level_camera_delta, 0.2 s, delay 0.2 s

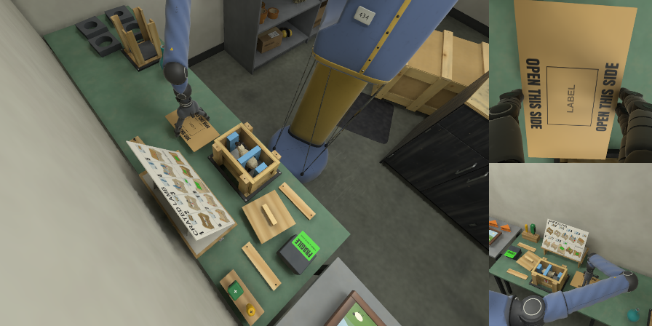R -220 997 689, 0 100 1, 77 -1 63, 152, tips 0 -93 176, 15 93 176, -15 93 176. Base. Camera 1059, 6 90 43, 100 -6 0

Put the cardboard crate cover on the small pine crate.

R500483500500500500497t500509504i500493503m500490504 B500500500
